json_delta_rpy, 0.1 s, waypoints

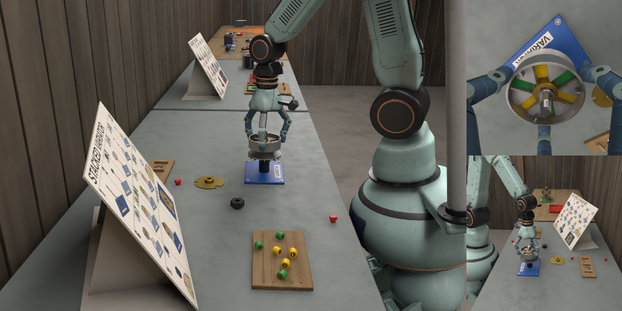R 272 -141 104, -1 0 -100, 94 34 -1, 86, tips 0 -49 147, 44 26 147, -45 26 147. Base. Camera 306 1012 512, 5 -93 -37, -100 -5 0

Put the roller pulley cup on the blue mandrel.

{"arm": {"position": {"x": -0.6, "y": 0.0, "z": 0.8}, "grip": 0.50, "thumb": {"thumb_x": 0.0, "thumb_y": 6.9, "thumb_z": -0.5}, "index": {"index_x": -12.6, "index_y": -3.7, "index_z": -1.0}, "middle": {"middle_x": 12.8, "middle_y": -4.8, "middle_z": -1.0}}, "base": {"forward": -0.6, "left": -0.6, "turn_left": 0.0}}
